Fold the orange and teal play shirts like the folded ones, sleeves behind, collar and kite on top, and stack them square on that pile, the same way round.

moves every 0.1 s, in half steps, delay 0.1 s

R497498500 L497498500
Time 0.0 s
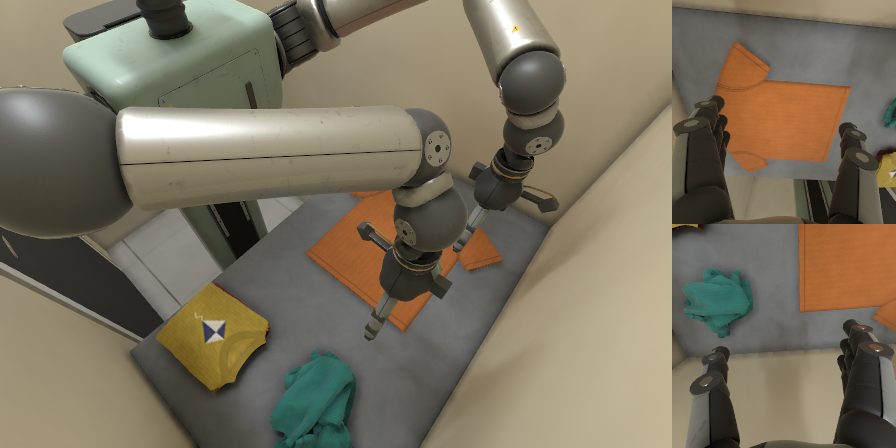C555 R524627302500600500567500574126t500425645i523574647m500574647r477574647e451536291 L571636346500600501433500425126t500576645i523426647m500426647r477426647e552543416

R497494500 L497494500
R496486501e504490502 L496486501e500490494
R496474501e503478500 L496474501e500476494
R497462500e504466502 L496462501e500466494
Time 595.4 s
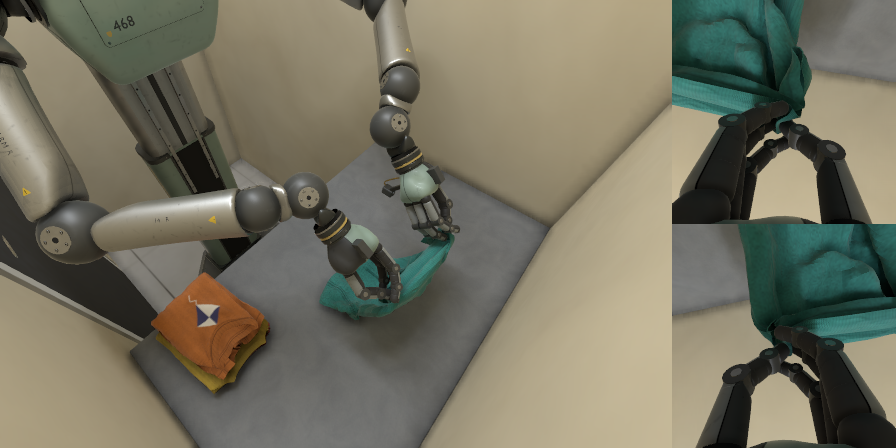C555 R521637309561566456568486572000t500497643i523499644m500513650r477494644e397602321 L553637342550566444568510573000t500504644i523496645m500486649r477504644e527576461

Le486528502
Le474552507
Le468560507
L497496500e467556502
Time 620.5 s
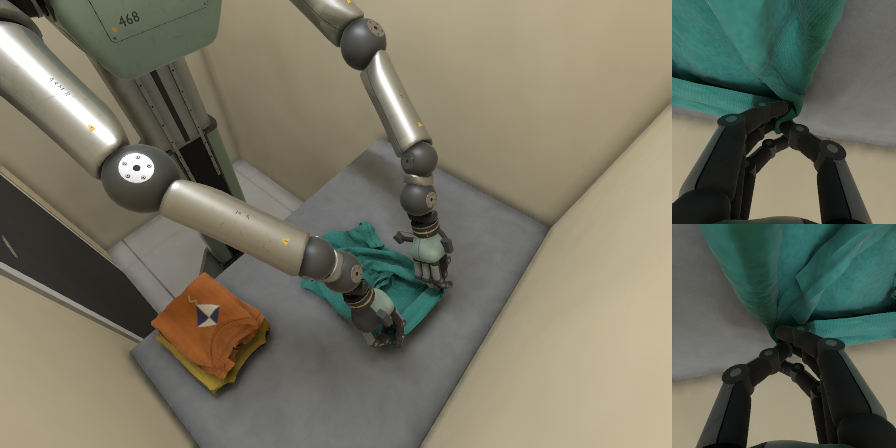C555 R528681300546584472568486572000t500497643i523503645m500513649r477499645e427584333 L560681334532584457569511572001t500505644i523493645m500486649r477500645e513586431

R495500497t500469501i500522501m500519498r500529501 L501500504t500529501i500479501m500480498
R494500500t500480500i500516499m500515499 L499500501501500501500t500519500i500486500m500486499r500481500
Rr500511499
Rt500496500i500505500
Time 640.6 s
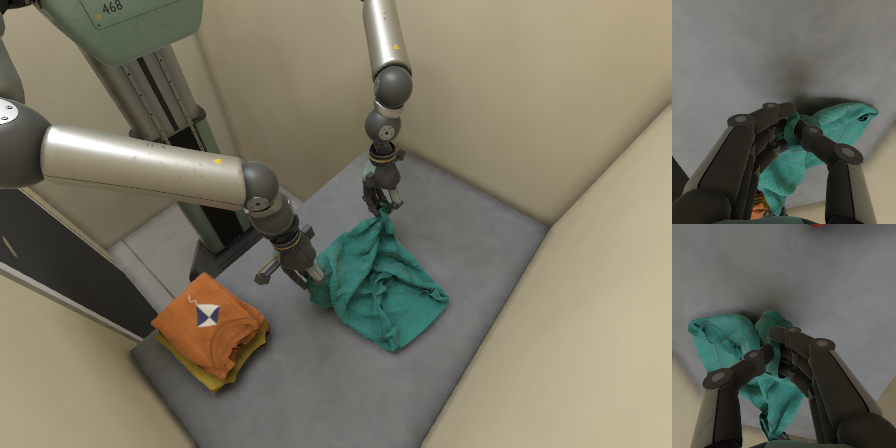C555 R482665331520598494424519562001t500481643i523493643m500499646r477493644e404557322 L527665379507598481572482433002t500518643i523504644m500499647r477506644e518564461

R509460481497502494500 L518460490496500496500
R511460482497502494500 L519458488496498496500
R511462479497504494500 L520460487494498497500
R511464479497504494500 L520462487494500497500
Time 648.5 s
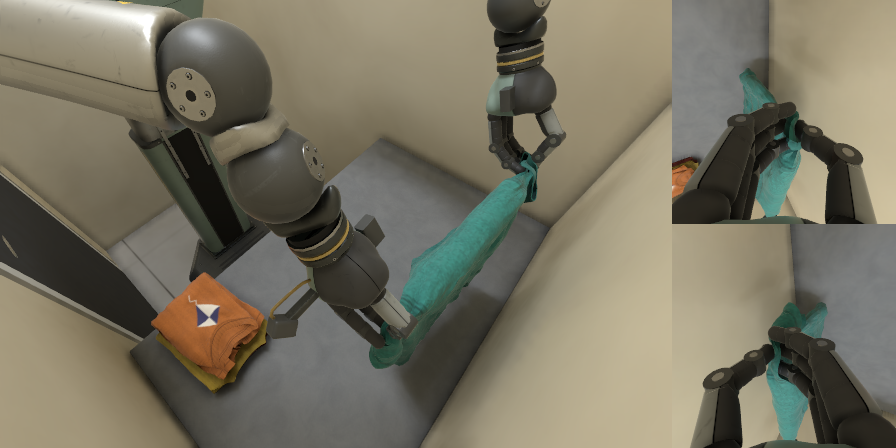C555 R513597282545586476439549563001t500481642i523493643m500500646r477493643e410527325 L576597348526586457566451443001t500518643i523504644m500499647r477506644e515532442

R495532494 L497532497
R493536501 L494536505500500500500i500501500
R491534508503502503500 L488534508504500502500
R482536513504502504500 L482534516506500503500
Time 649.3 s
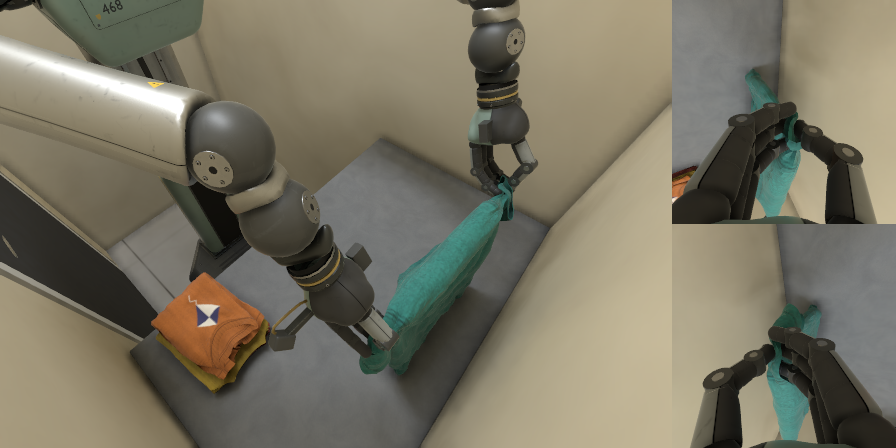C555 R510613283543587477439547564001t500481642i523493643m500500646r477493643e408535323 L573613351525588459566454441001t500518643i523504644m500499647r477506644e516540444

R472534526504500507500 L470534524507500505500
R472536526504500507500 L473536524507500505500
R472536526504500507500 L473536524507500505500
R470534524504500507500 L472534526507500505500
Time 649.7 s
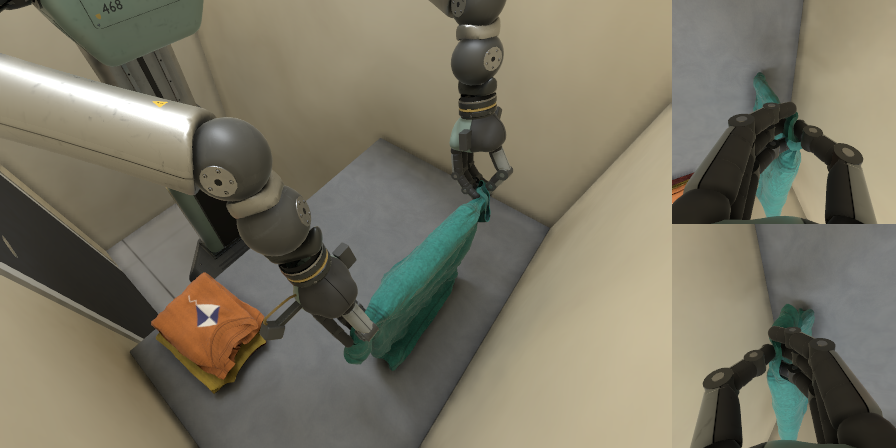C555 R504621289538590479436541565001t500481642i523493643m500500646r477493643e406537321 L567621356522590463568459439001t500518643i523504644m500499647r477506644e518543448

R472532526504500507500 L470532527507500505500
R470532527505500506500 L470532527507500505500
R470534527505500506500 L472532526507500505500
R470532527504500507500 L470532527507500505500
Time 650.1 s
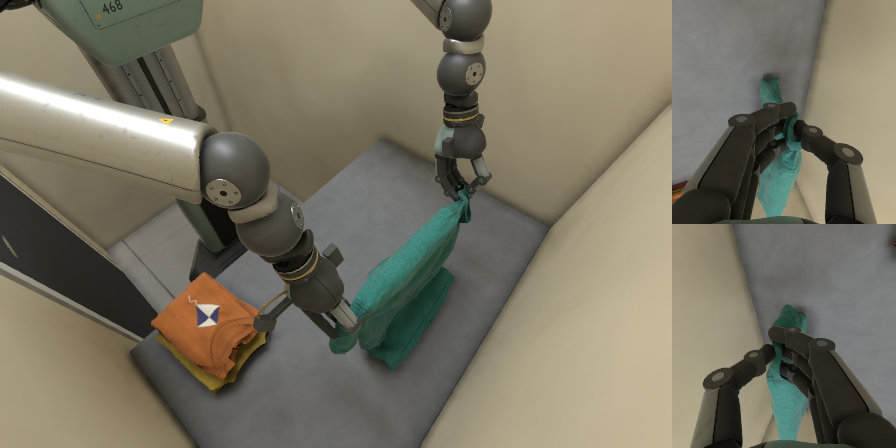C555 R498629294533593482434536566001t500481642i523493643m500500646r477493643e404540320 L562629361519593468569464437001t500518643i523504644m500498647r477506644e519547452

R470532527504500507500 L469532528507500505500
R469532528504500507500 L470530527507500505500
R469530528504500507500 L470530527507500505500
R470528527504500507500 L470530527507500505500
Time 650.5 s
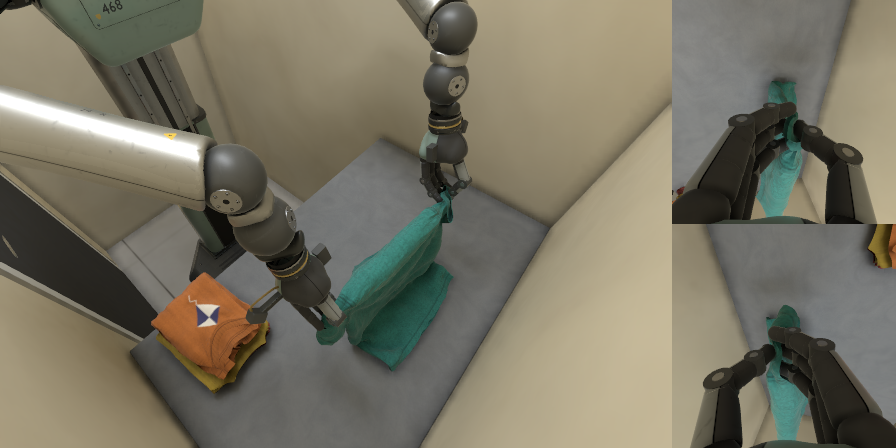C555 R492636300528595485432530567001t500482642i523493643m500500646r477493643e402543318 L556636367516595473570470435001t500518643i523504644m500498647r477506644e519550454

R469530528504500507500 L470530527508500503500
R469532528504500507500 L469530528508500503500
R470530527504500507500 L470530527507500505500
R472528526504500507500 L472528526506500503500
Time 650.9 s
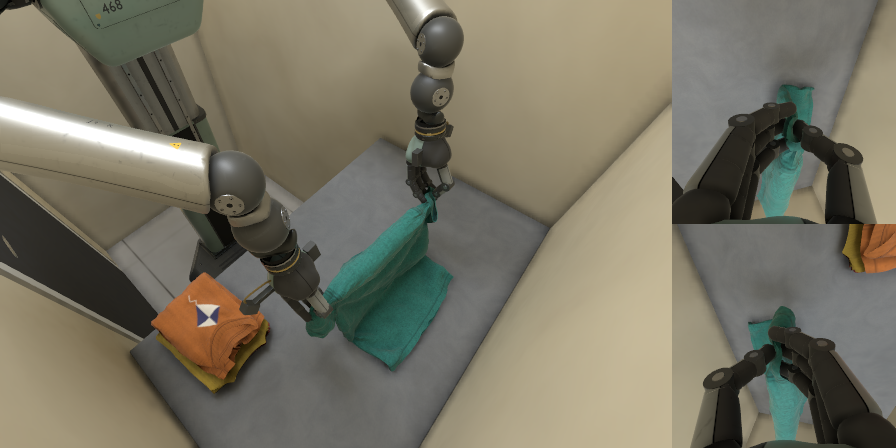C555 R486643306523597488431525568000t500482642i523493643m500500646r477493643e400546318 L550644373513597479571476434001t500518643i523504644m500498647r477506644e520552457

R470528527504500507500e504508504 L472528526506500503500
R472528526503500506500 L472528526507500505500
R473526524504500504500 L473526524506500503500
R472526523504500504500 L472526523506500503500
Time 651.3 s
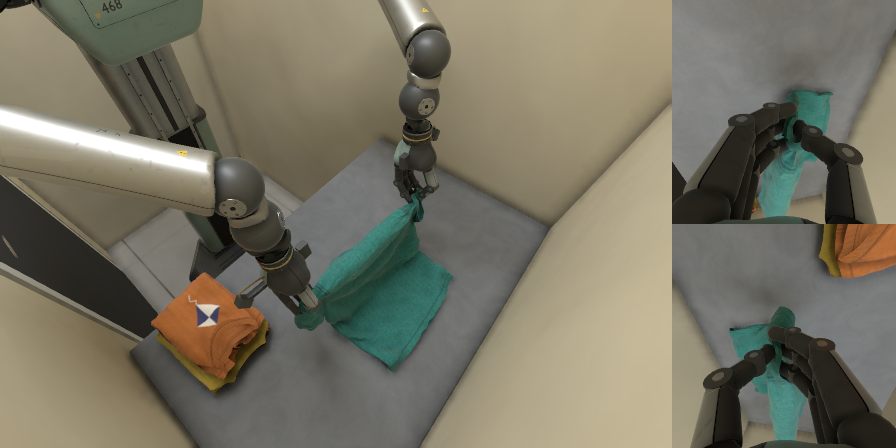C555 R481650311518598490430520568000t500482642i523493643m500500646r477493643e400548318 L544650378510598483572481433001t500517643i523504644m500498647r477506644e520555459

R473524524503500506500 L473526524506500503500
R473524524503500506500 L475524523504500504500t500490497m500510495
R473524524503500506500 L475522523504500504500
R476522521503500506500 L475522523506500503500
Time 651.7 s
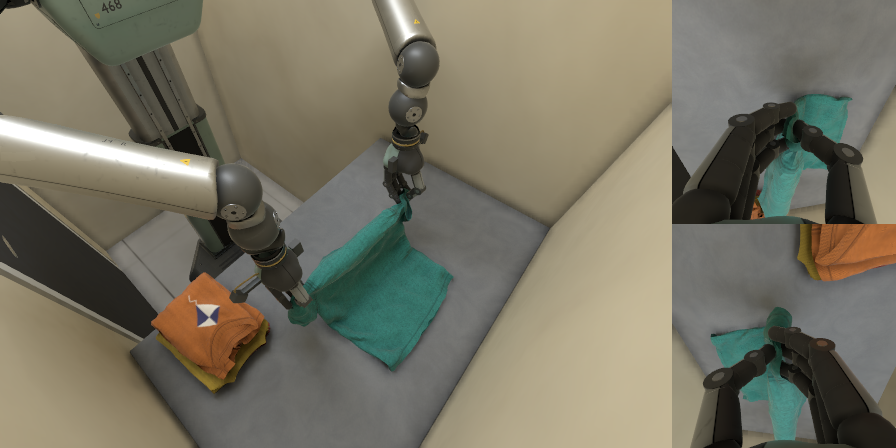C555 R475656316514599493429515569000t500482642i523493643m500500646r477493643e399551318 L539656383507599487572485432001t500517643i523504644m500498647r477506644e519558461

R476522521 L476522521i500501499
R476522521503500503500t500507498 L478520520504500502500
R478520520504500504500 L478520520506500503500
R479518519 L476518519i500501500
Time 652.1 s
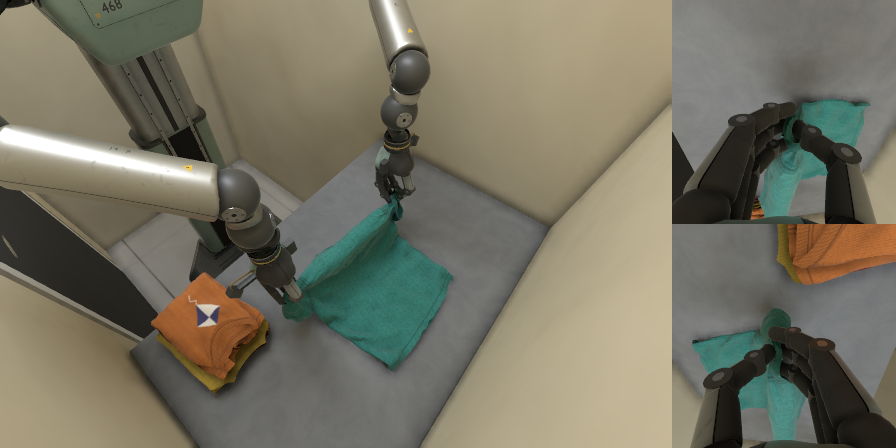C555 R470661321510599494429511569000t500482642i523493643m500500646r477493643e398554317 L534661388506599490572489432001t500517643i523504643m500497648r477506644e519561462

R479518519501500504500 L479518519504500502500
R479516516501500504500 L484516518504500502500
R484512515503500503500 L484514515503500503500
R488508508t500507498 L487506509
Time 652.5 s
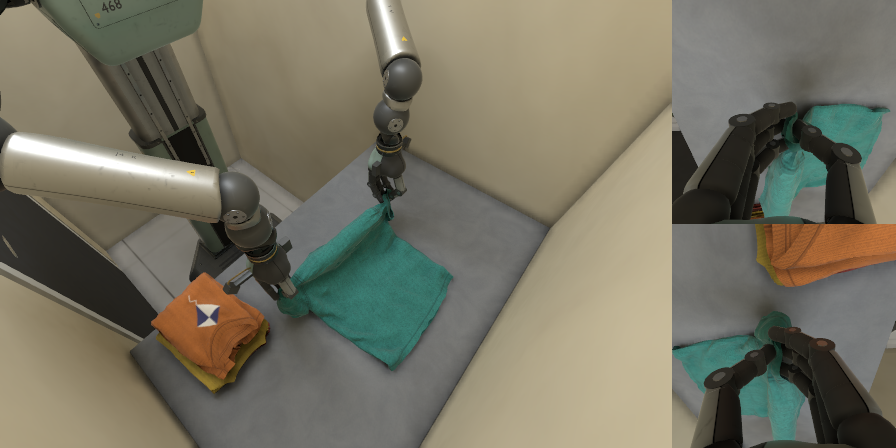C555 R466666325507600496428508569000t500482643i523493643m500500647r477493643e398557318 L530666391504600493572492431001t500517643i523504644m500497648r477506644e519563463

R494502505 L493500504
R496498501
hold
Rt500507497
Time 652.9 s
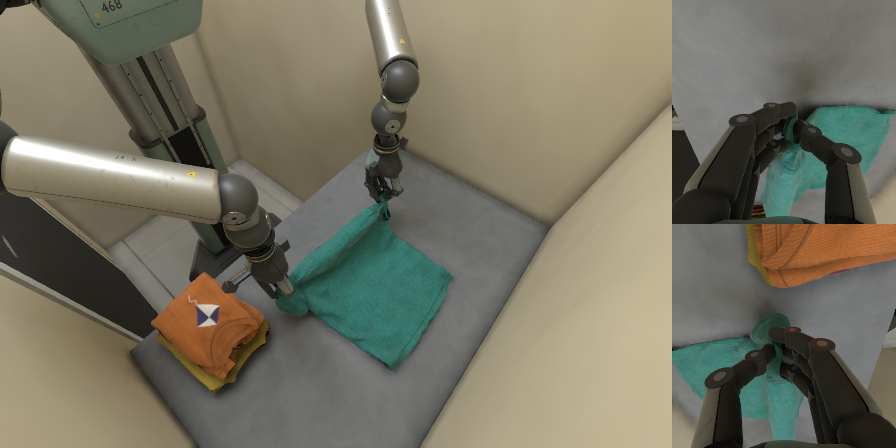C555 R465667326507600497428507569000t500483643i523493643m500501647r477493643e397557318 L528667392503600494572493431001t500517643i523504644m500497648r477506644e519563464

hold
L499498501
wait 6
R497498503
R493500507 L493500507
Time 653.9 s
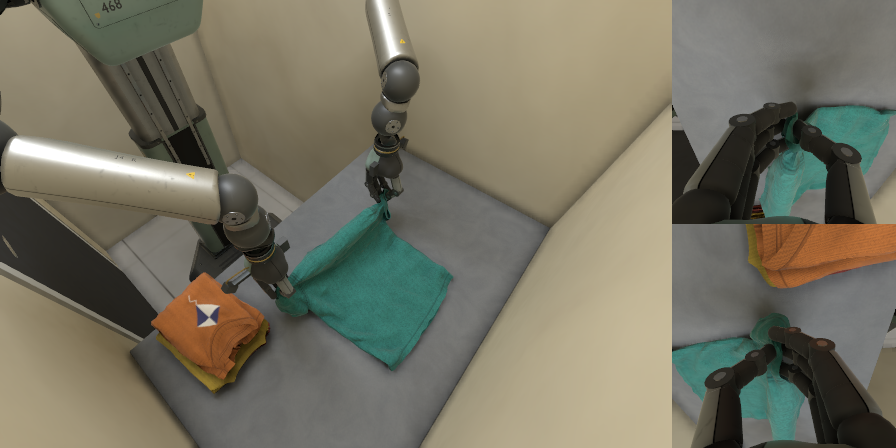C555 R465667326507600497428507569000t500483643i523493643m500501647r477493643e397557318 L529667392503600494572493431001t500517643i523504644m500497648r477506644e519563464

R487504512500500503500 L487502512501500499500
R482506513 L484506515503500500500
R482506516 L484506515
R482508516 L482508516
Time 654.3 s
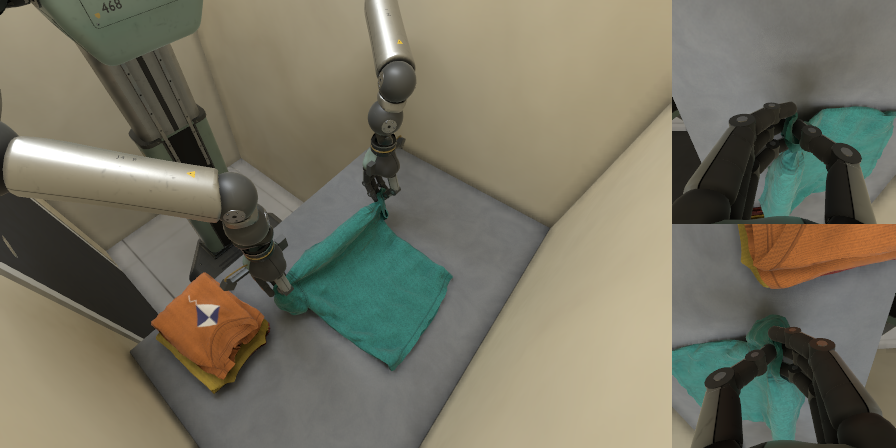C555 R463668328505600497428506569000t500483643i523493643m500501647r477493643e397558318 L527668394503600495572494431001t500517643i523504644m500497648r477506644e519564465

R482510516501500501500 L482510516
R484512515 L482512516501500501500
R484514515501498501500 L484514515e500502494
R484516515500498503500 L485516513503500500500e499504493
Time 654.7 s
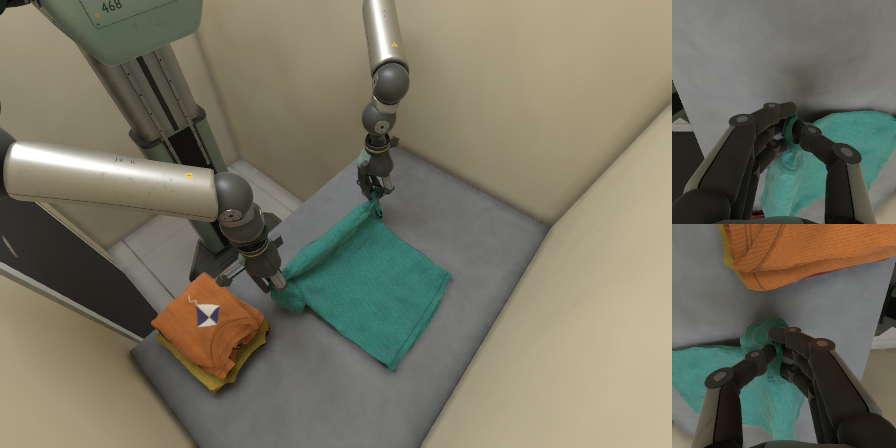C555 R460670331505600498428505569000t500483643i523493643m500501647r477493643e395559317 L523670398503600495572495431001t500516643i523504644m500497648r477506644e519565467

R484516512500500503500 L485516513503500500500
R487516512 L485518513
R485520511 L487520512
R488522511 L490522509
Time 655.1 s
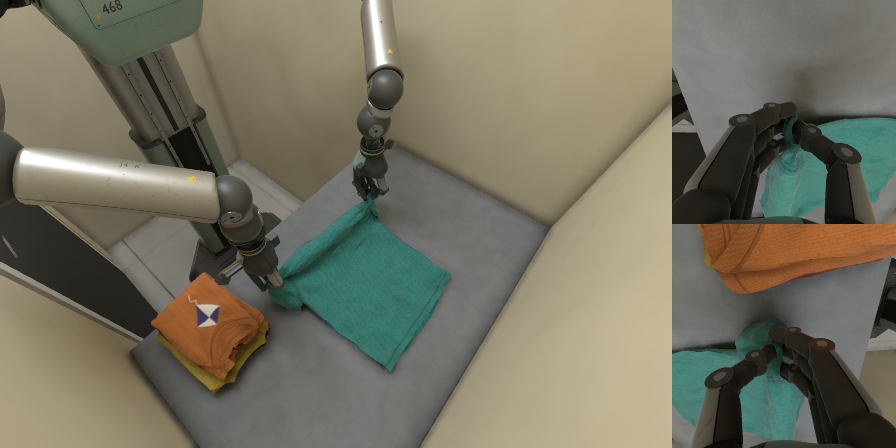C555 R457674333503600498428504569000t500483643i523493643m500501647r477493643e395562318 L520674400502600497572496431001t500516643i523504644m500497648r477506644e519567468

R490524509 L490524509
R493524507 L493524507
R496524501500500500500e511510509 L497522503
R497524500 L499522501
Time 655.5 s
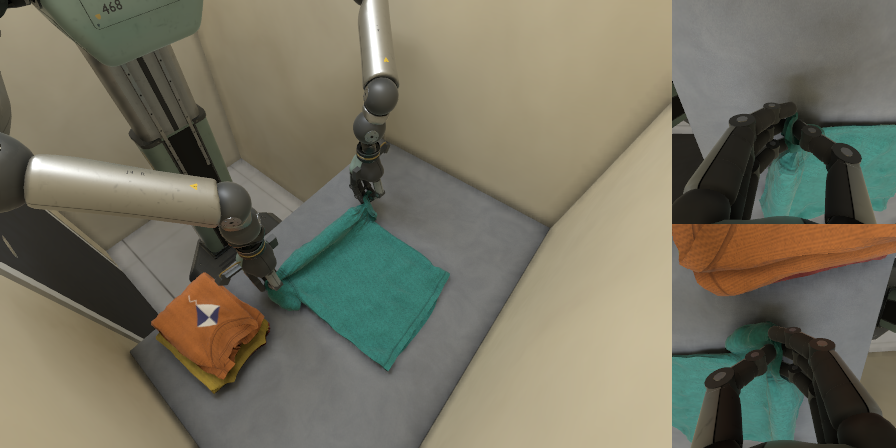C555 R455680335503600498428504569000t500483643i523493643m500501647r477493643e395565319 L519680402502600497572496431001t500516643i523504644m500497648r477506644e518569468

R500520497 L500520497
R503518497 L502518496
R503518497 L503516494
R503516494 L504516496
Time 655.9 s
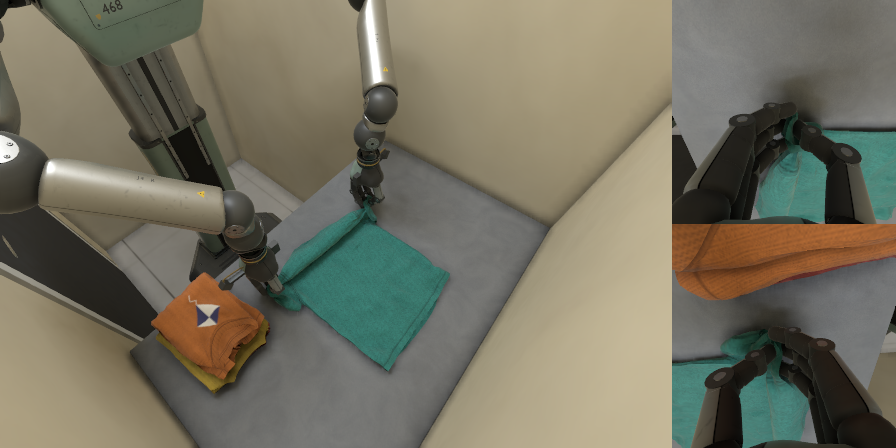C555 R456685335503600498428503569000t500483643i523493643m500501647r477493643e396567320 L519685402502600497572496431001t500516643i523504644m500497648r477506644e516572466

R503514494 L504514496
R503508497 L503508497
hold
hold
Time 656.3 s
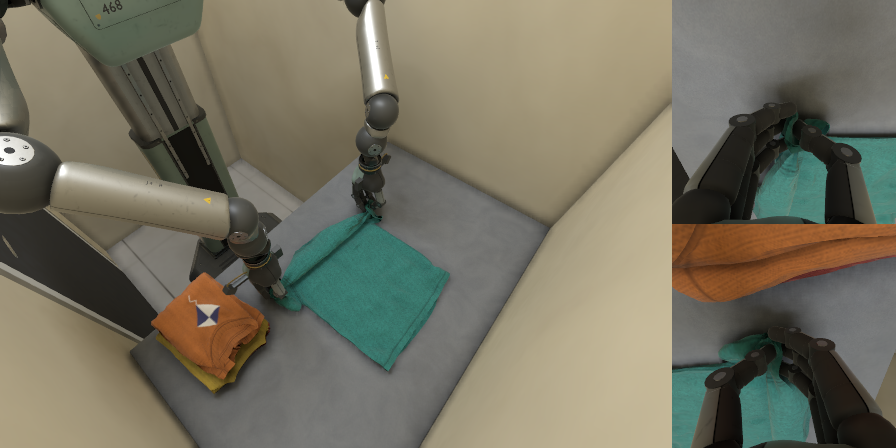C555 R457688334503600498428503569000t500483643i523493643m500501647r477493643e398569322 L521688400502600497572496431001t500516643i523504644m500497648r477506644e515574464

hold
R497498500
hold
R497496500t500505498i500504501m500496497r500504501 L497496500t500493497i500497500m500506496r500497500
Rt500496501i500518504m500510500r500518504 L497494503t500503500i500483503m500491499r500482503
R496494501t500488502i500527503m500519500r500527503 L497492503t500513501i500472503m500477499r500474502
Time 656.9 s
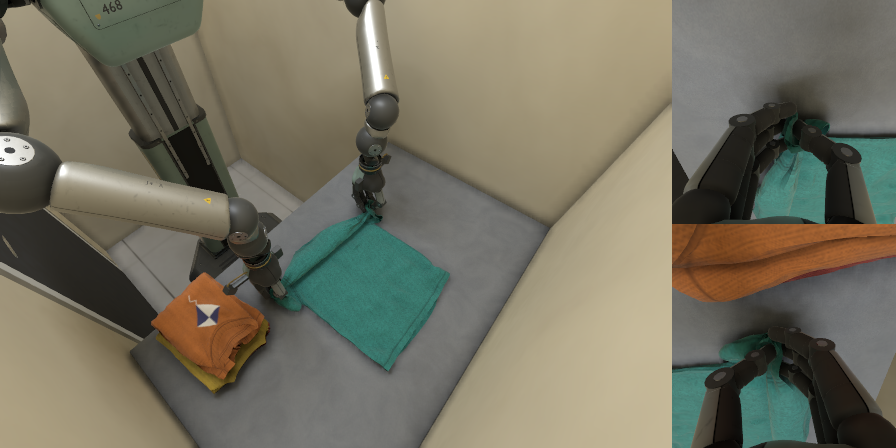C555 R457688334503600498428503569000t500483643i523493644m500501647r477494643e398569322 L521688400502600497572496431002t500516643i523504644m500497648r477506644e515573464

R494492503t500485502i500529502m500524500r500529502 L497492503t500516502i500470502m500480499r500472502
Rt500487502m500519500 L497492503t500514502i500478501m500480500
R496494501i500516500m500515500r500515500 L496494504i500488500m500488500r500485500
Ri500509500 L497496503
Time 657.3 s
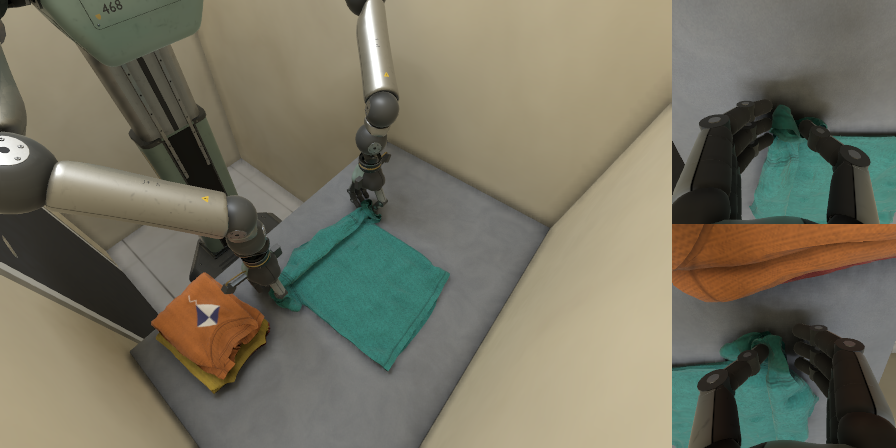C555 R457687334503600498428504569033t500471644i523521647m500522647r477522647e397569321 L520687401502600497572496431034t500528645i523475647m500477646r477478647e516573465

R499496501501500499500
hold
hold
R497498500 L497496500
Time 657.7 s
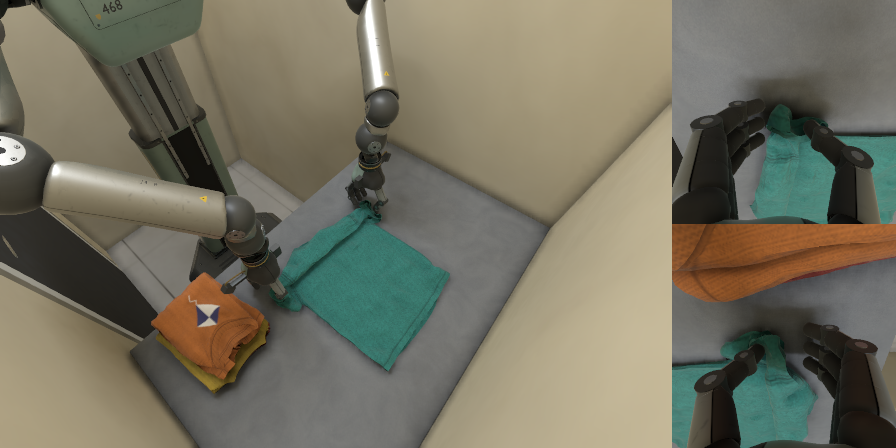C555 R456686334503600499428503569044t500468645i523530647m500530647r477530647e397568321 L520686401502600497572496431045t500532645i523470647m500470647r477470646e516573466

R499488499 L500486500
R502478496 L504476499501500501500
R503470494 L507470499
R505464493500500503500 L509464498
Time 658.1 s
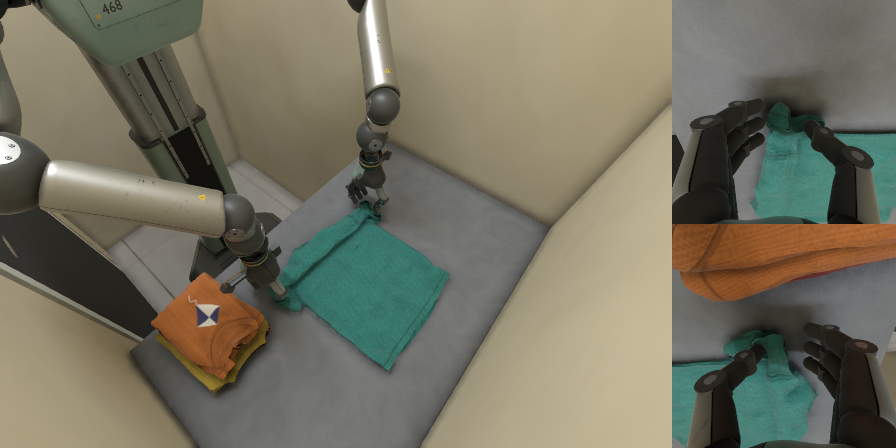C555 R457684333503600499428503569045t500468645i523530647m500531647r477530647e396567320 L521684401502600497572497431045t500532645i523470647m500469647r477470646e516571466

R505462493 L510462499
R505464493 L510462499503498500500
R505464493 L509462498
R503464492501500501500 L507464496
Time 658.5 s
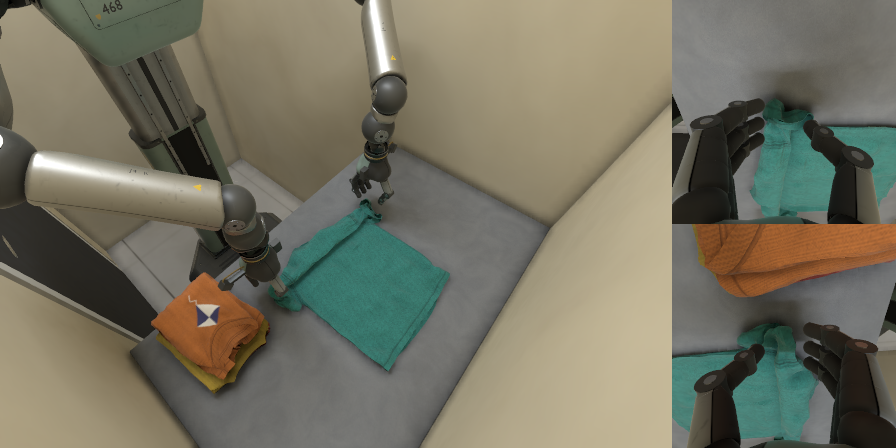C555 R458677332502600498428503569045t500468645i523530647m500531647r477530647e396563319 L524676401501600498573498432045t500532645i523470647m500469647r477470646e518568466

R502468493 L507468499
R502474496 L506472500
R501484499 L501484501501500501500
hold
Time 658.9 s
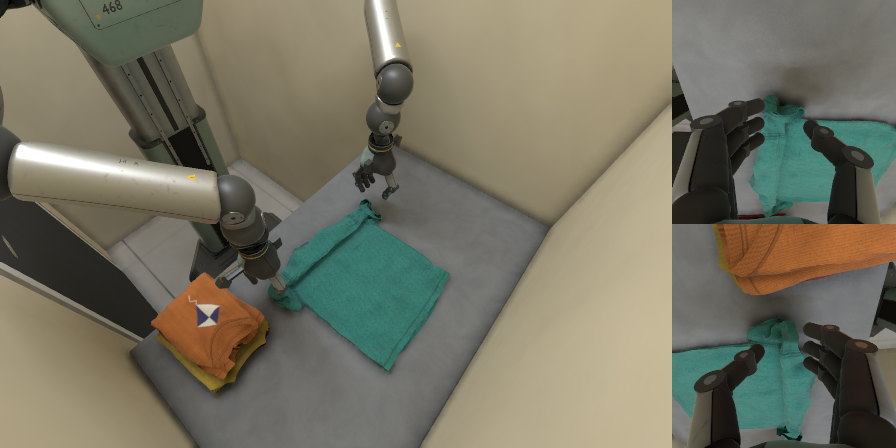C555 R459670330502600499428502569045t500468645i523530647m500531647r477530647e396559318 L525670400501600498573498432045t500532645i523470647m500469647r477470646e519564467

R497498500
hold
R497498503t500502500i500499500m500498500r500499500 L497498500t500498500i500501500m500502500r500501500
R501500510500496500500t500504500i500498500r500498500 L487498495499502499500t500497499
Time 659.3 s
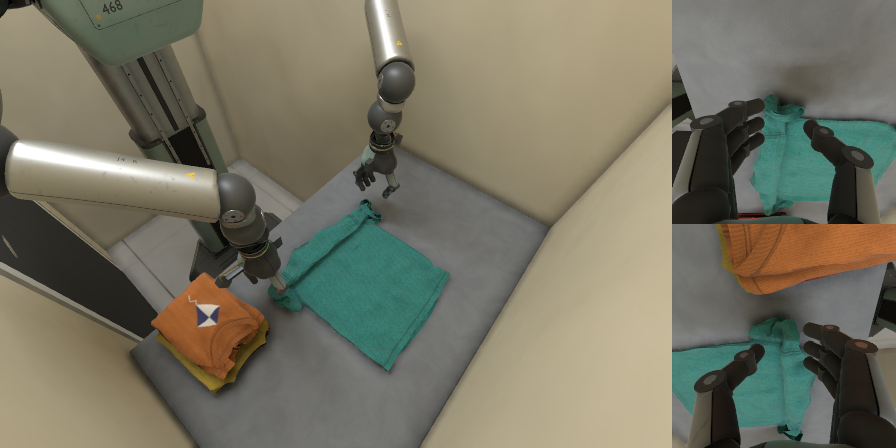C555 R459669330501600499428502569045t500468645i523530647m500531647r477530647e396559318 L526669400501600499573499432045t500532645i523470647m500469647r477470646e519564466

R503500519500492500500t500501500i500499500r500499500 L476498489499504499500t500494499i500503500m500503500r500503500
R505502523500490500500 L468500486499504501500t500499500i500501500m500501500r500500501
R506502524500490500500 L465502486499506501500r500501500
R506504527501488499500 L465506486500506500500
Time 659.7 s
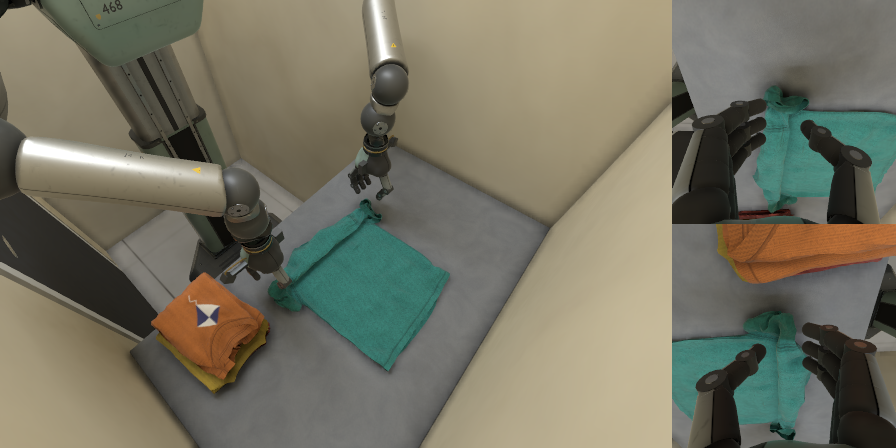C555 R461670334501600499424502565041t500469645i523529647m500529647r477529647e398559318 L521669397500600498571498430040t500529645i523471647m500472647r477471647e519565465

R506506527501488499500 L465508486500506500500
R504508526501488499500 L465508486499506501500t500501500
R506510524501486499500 L465510486499506501500
R506512524500486497500 L469512487499506499500
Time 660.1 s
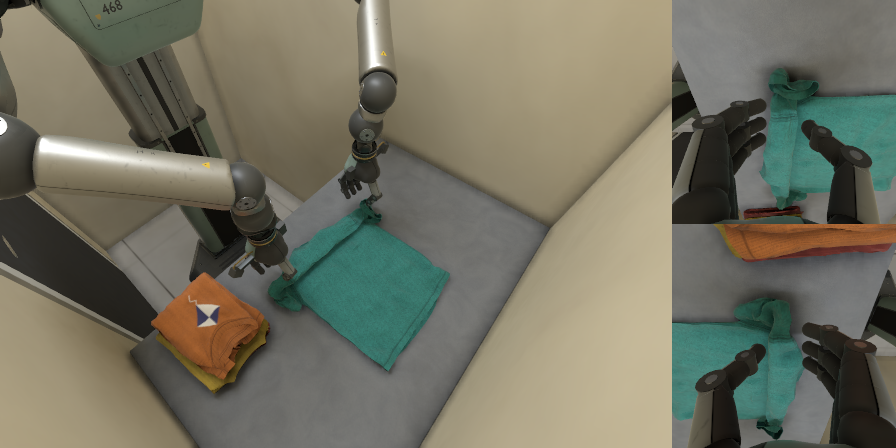C555 R462672339502600500418501557042t500469645i523529647m500529647r477529647e400560320 L514671394500600498568498426041t500530645i523471647m500472647r477471646e518567462

R505512520499486499500 L474514489499506499500
R502514517500486500500 L478514490499506501500e494504481
R502516514501486499500 L479516492499506501500
R502518511501490499500 L483518494500506500500
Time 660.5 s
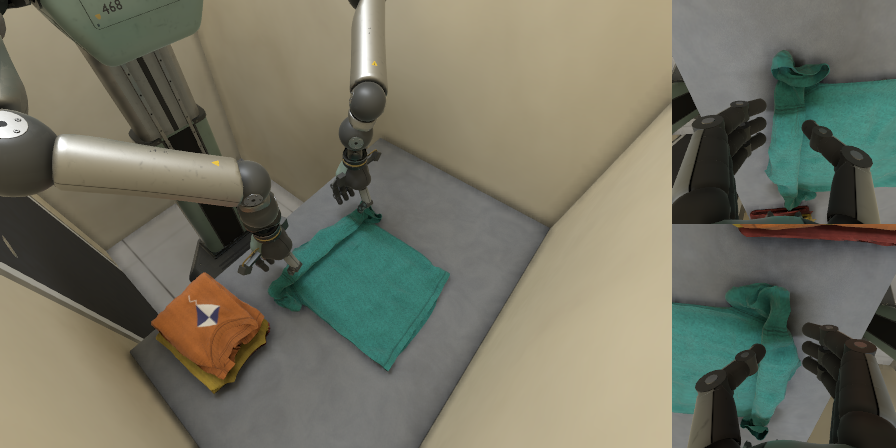C555 R464675343503600501412502548042t500469645i523529647m500529647r477529647e403562322 L509675391499600497564498423041t500530645i523471647m500472647r477472646e516568459

R500520508500494500500 L485522495500504500500
R500524508500494500500 L489524497499504499500
R500528508499494499500 L490528498499504499500
R500530508 L492530497500504500500
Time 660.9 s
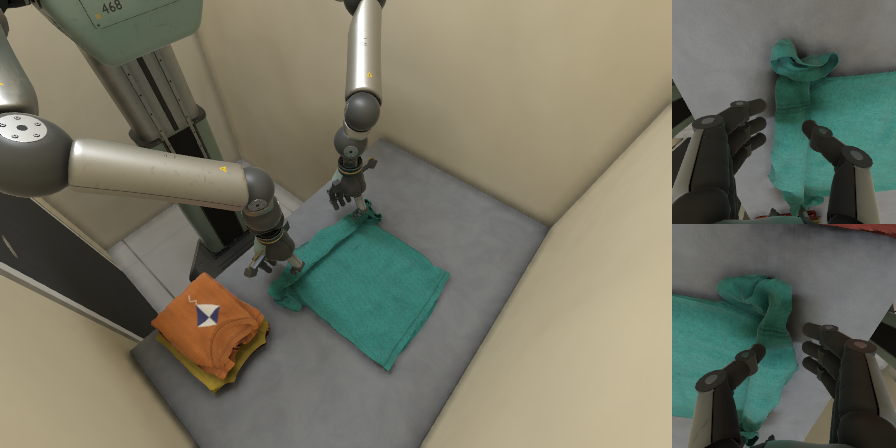C555 R464680345503600501410502543042t500469645i523529647m500529647r477529647e405565325 L506680390500600497562497421041t500530645i523471647m500472647r477472646e515571457

R498530504500496500500 L493530498
R499528501500496500500 L494528500500502500500
R499524501500496500500 L494524500
R499512501 L496514501499502499500
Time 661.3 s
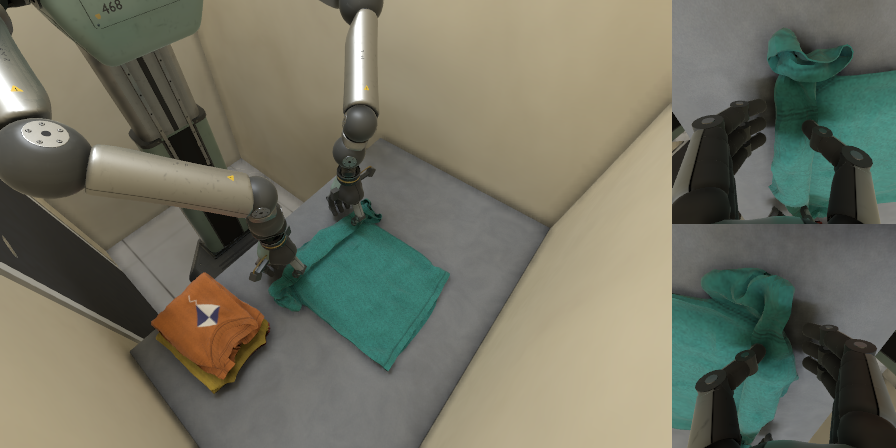C555 R464687346503600501409502540042t500469645i523529647m500529647r477529647e406569327 L505687390499600497560498420041t500530645i523471647m500472647r477472646e513574455

hold
hold
hold
hold
R499500501 L500500500
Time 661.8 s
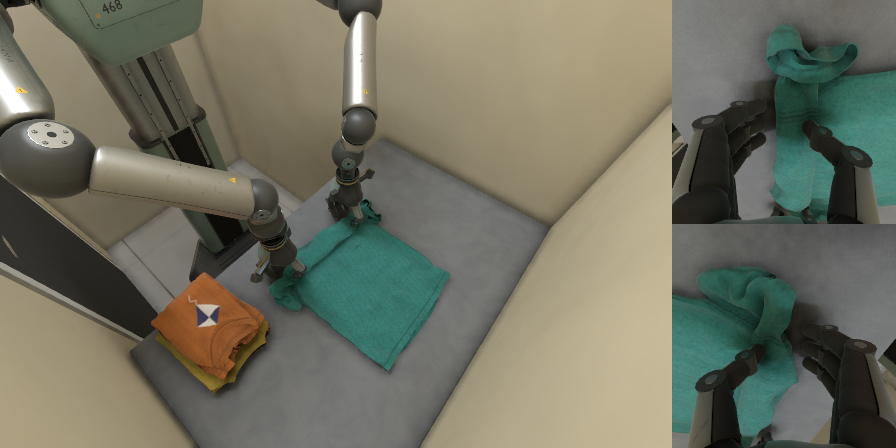C555 R465688346503600501408502540042t500469645i523529647m500529647r477529647e406570328 L505688390500600496559497420041t500530645i523471647m500472647r477472646e512575455

R499502501 L500502500
R497504503 L499504501
L497504503
R497502500t500501500 L497504503
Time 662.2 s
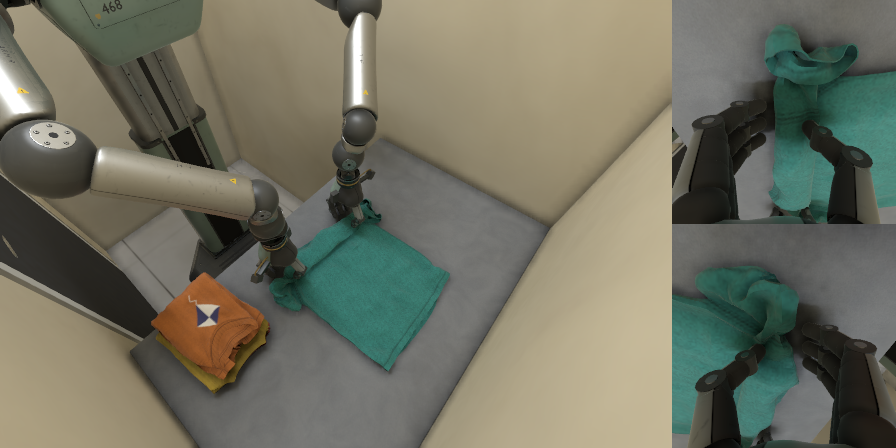C555 R465689346503600501408502540042t500469645i523529647m500529647r477529647e406570328 L505689390500600496559497420041t500530645i523471647m500472647r477472646e512576454

R499502499 L497504500
R497504500 L497506500
L499506501
L499504501
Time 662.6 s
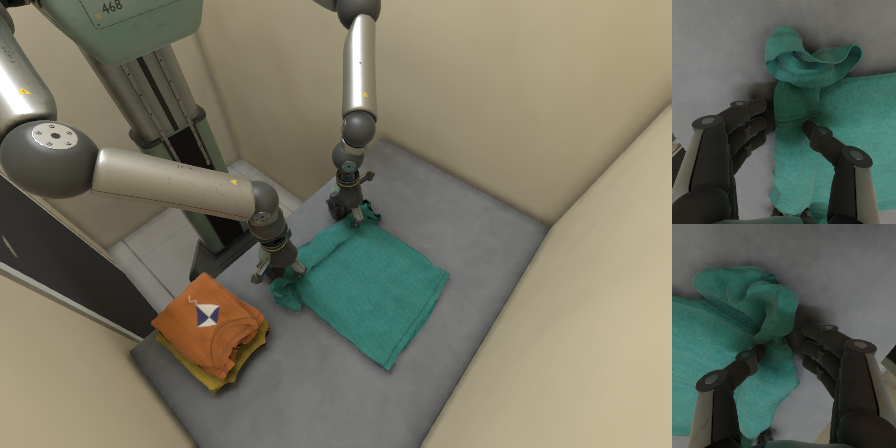C555 R464689346503600501408502540041t500470645i523529647m500529647r477529647e407571329 L505691390500600496559497420041t500530645i523471647m500472647r477472646e511577454

R499500501 L499504501
hold
hold
Rt500502500i500498500m500498500r500498500 Lt500499500i500501500m500502500r500501500
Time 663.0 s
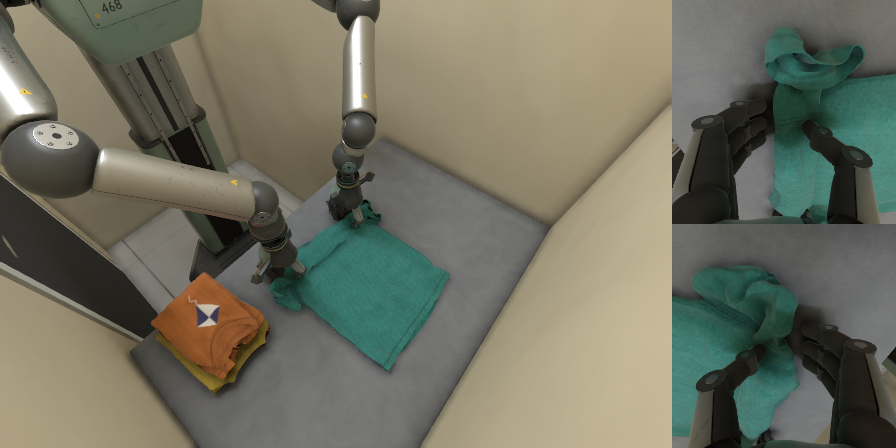C555 R465690346503600501408502540041t500470645i523529647m500529647r477529647e407571329 L505691390500600496559497420041t500530645i523471646m500472647r477472646e511577454

Rt500505500i500495500m500495500r500495500 Lt500495500i500504500m500505500r500504500
Rm500495500
R497500500t500505500i500495500m500495500r500495500 Lm500505500r500504500
Rt500505500i500495500m500495500r500495500 L499502501t500495500i500504500m500505500r500504500
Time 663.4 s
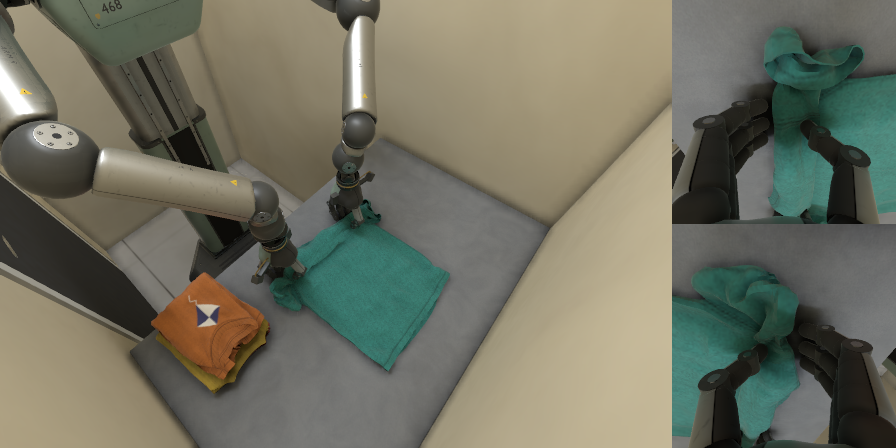C555 R465690346503600501408502540034t500473645i523525647m500525647r477525647e407571329 L505691390500600496559497420034t500528645i523473646m500476647r477475646e511577454

R497500500t500505500i500495500m500495500r500495500 Lt500495500i500504500m500505500r500504500
Rt500505500i500495500m500495500r500495500 Lt500495500i500504500m500505500r500504500
Rt500506500i500495500m500495500r500495500 L497502503t500495500i500504500m500505500r500504500
Rt500506500i500495500m500495500r500495500 Lt500495500i500504500m500505500r500504500
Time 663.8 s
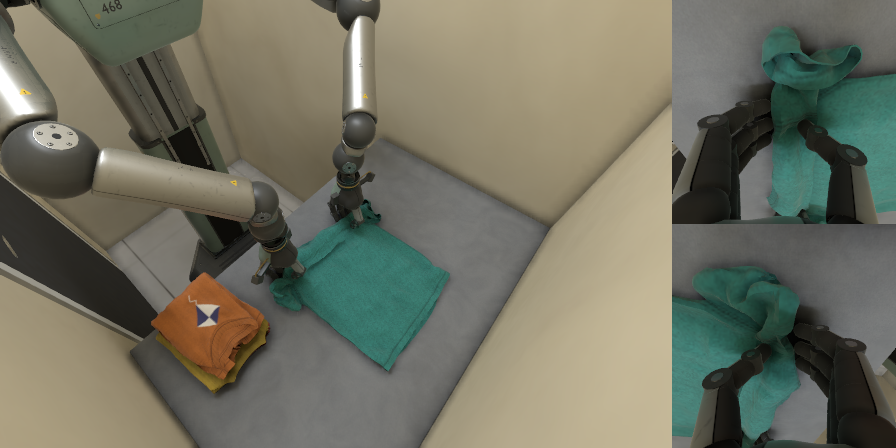C555 R465690346503600501408502540024t500477645i523520647m500519647r477520647e407571329 L505691389500600496559497420026t500525645i523477646m500481647r477479646e511577454

Rt500506500i500495500m500495500r500495500 L496504504501500501500t500494500i500504500m500505500r500504500
R497502500t500506500i500495500m500495500r500495500 Li500504501m500505500r500504501
R499504501t500506500i500495500m500495500r500495500 Lt500499499i500504500m500505500r500504500
Rt500506500i500495500m500495500r500495500 Li500505500m500505500r500505500
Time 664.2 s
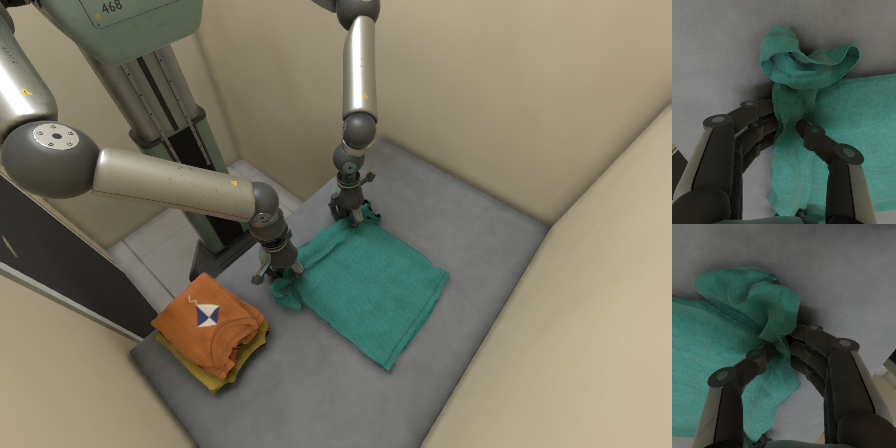C555 R465690346503600501408503540014t500482645i523514647m500513647r477514647e407571329 L505691389500600496560496420018t500522646i523482647m500487647r477483647e511577454

Rt500501500i500495500m500495500r500495500 L496506504i500505500m500505500r500506500
Ri500495500m500495500r500495500 Li500505500m500505500r500505500
Ri500495500m500494500r500495500 Lt500500501i500505500m500506500r500505500
R496504501i500495500m500494500r500495500 Li500505500m500506500r500506500
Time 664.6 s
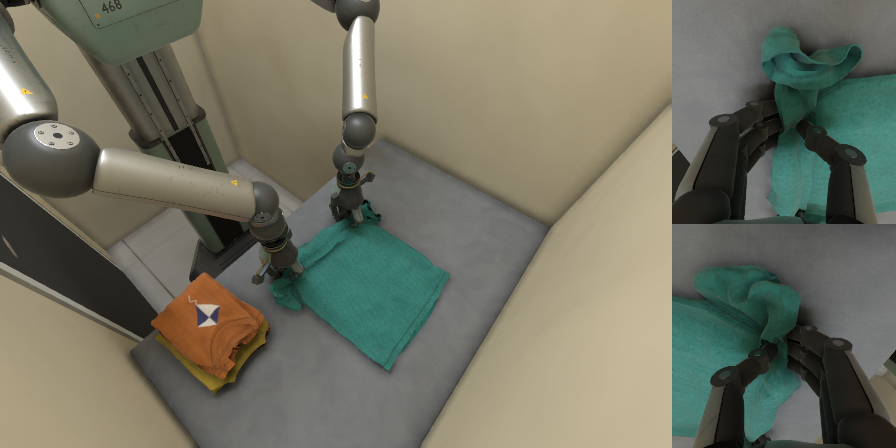C555 R465690346503600501408503540006t500484645i523508647m500508647r477509647e407571329 L505691389500600496560497420014t500524645i523487646m500492647r477489647e511577454

Ri500495500m500494500r500495500 Li500505500m500506500
Ri500494500m500494500r500495500 Li500505500m500505500r500506500
Rt500502499i500499499m500498499r500499499 Li500505500r500506500
Rt500507498i500497499m500496498r500497499 Lt500501500i500505500r500506500
